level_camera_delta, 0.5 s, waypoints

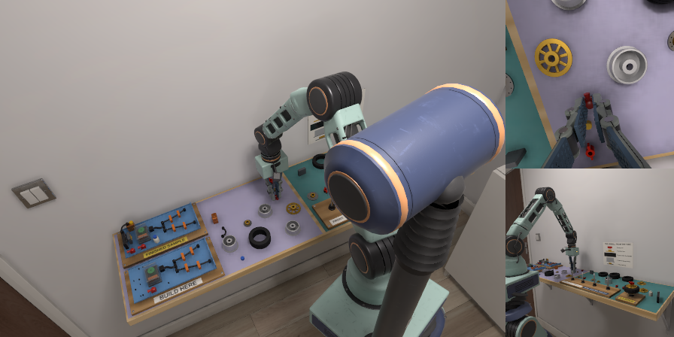R -27 980 867, 1 100 -1, -91 0 -42, 11. Base. Camera 1005, -8 70 71, 99 11 0

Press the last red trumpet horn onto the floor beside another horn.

R500474500500500500489
